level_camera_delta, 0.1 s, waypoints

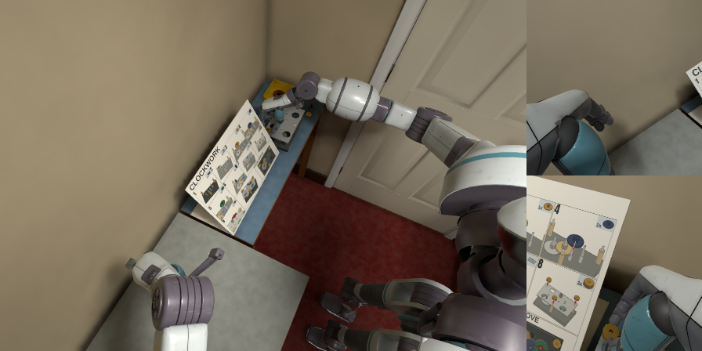R 39 1004 781, -14 94 -31, -93 -1 38, 11, tips 21 35 153, 24 77 155, 9 55 79. L -215 748 124, 0 100 0, 88 0 -47, 119, tips 21 14 152, 30 -130 154, 6 -130 154. Base. Camera 1897, 2 88 48, 100 -2 0

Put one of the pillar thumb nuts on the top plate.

R499500500500499500504t500497500i499503500m500500500 L500500500t500500500i500500500m500500500 B500500500
